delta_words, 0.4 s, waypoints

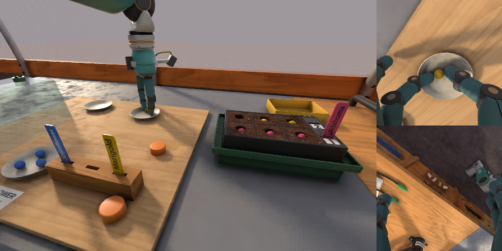R 516 -16 -196, 0 100 0, -89 0 -46, 126, tips 0 -75 146, 12 74 147, -12 74 147. L -108 177 435, -1 100 1, 38 1 -93, 41, tips 0 16 146, 12 -69 147, -12 -14 147. Base. Head 18 29. Camera 208, 0 48 88, 100 0 0

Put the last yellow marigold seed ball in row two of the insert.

R right 1 down 1t500500500i500500500m500500500 L left 1 up 1 close 6t500496500i500501500m500505500 B500500500 E500500
